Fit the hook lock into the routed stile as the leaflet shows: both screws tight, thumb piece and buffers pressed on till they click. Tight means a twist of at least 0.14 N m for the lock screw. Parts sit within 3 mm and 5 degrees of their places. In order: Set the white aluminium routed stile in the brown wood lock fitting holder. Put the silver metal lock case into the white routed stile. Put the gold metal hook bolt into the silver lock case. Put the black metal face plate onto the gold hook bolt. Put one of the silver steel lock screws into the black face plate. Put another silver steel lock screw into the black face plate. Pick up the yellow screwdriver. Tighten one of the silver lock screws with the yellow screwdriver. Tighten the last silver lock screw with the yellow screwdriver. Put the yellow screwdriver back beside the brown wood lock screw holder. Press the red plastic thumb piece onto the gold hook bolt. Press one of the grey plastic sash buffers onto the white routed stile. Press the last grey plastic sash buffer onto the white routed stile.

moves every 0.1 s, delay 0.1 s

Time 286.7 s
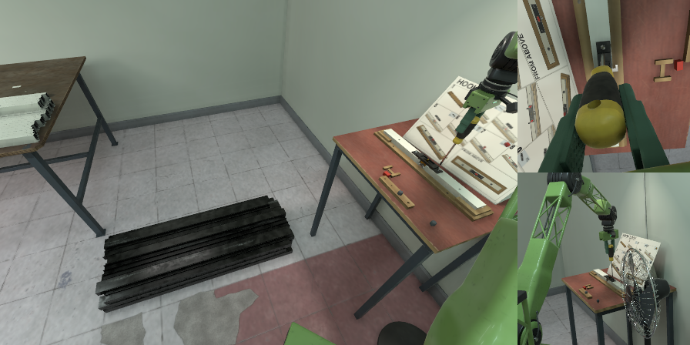C545 R667615416500600500419500442031e613498328

R503500493500462500500
R503499492500462500500
R503499492500462500500
R503499492500462500500
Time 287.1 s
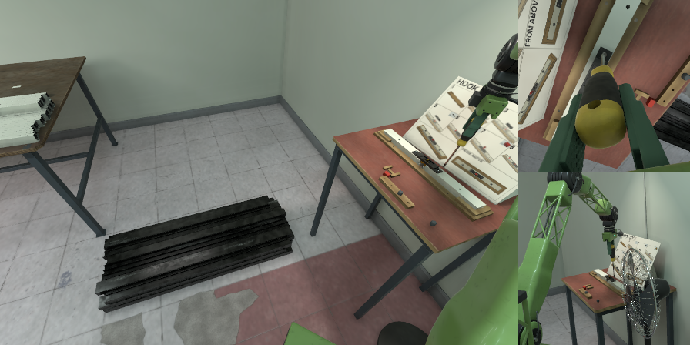C545 R668615413499600500463500407031e614497326

R503500492500462500500
R503500493500462500500
R503500493500463500500
R502500493500463500500
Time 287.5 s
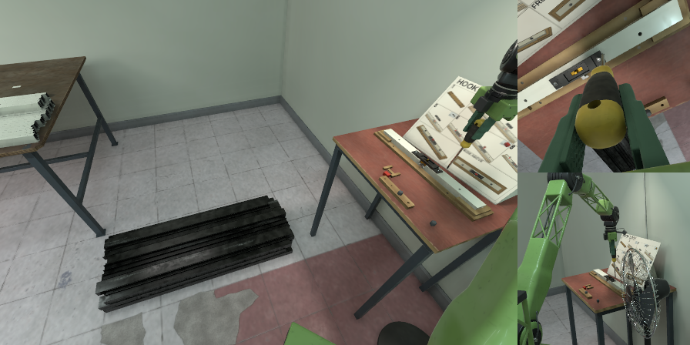C545 R669615409500600500520500402031e614496325

R502500493500467500500
R502501494500472500500
R502503496500480500500
R501504498500488500500
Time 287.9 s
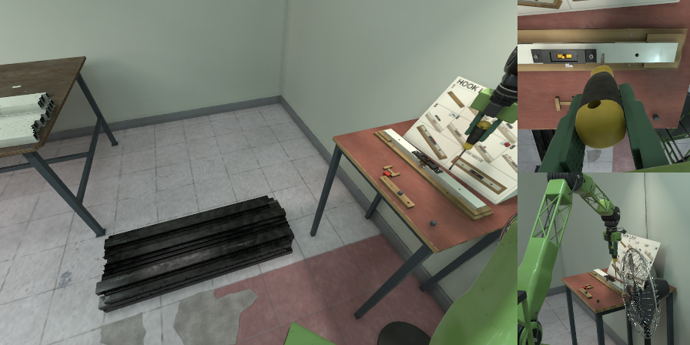C545 R670615407500600500559500419031e614495323

R501504499500495500500
R500503499
hold
hold
